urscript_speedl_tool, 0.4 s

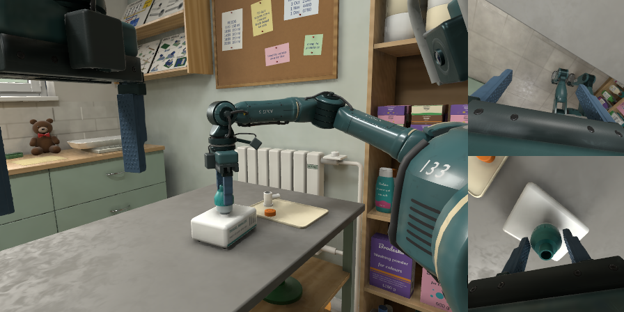R -33 230 733, -1 100 0, 28 0 -96, 57. L -125 50 233, 0 100 0, 42 0 91, 110. Base. Camera 334, -1 17 99, 100 4 0

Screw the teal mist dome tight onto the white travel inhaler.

speedl(in_tool([0.000, -0.003, 0.000, -0.02, 0.00, -1.93]), a=5) # right
rq_move(123) # right
speedl(in_tool([0.000, 0.000, 0.000, 0.00, 0.00, 0.00]), a=5) # left
rq_move(0) # left
set_base([0.000, 0.000, 0.000])
